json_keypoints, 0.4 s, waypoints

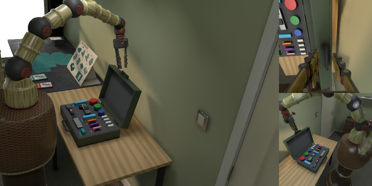R 741 141 411, 0 -30 -96, 99 -11 4, 32. Base. Camera -273 -1370 1209, 54 69 -48, 82 -57 10
{"arm": {"points": [741.4, 176.7, 525.6, 715.8, 144.2, 410.1, 767.1, 138.3, 411.9]}, "base": [0.0, 0.0, 0.000]}

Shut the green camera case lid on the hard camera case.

{"arm": {"points": [742.0, 170.3, 493.0, 717.3, 135.7, 377.9, 768.6, 130.1, 380.1]}, "base": [0.3, -0.2, 0.001]}
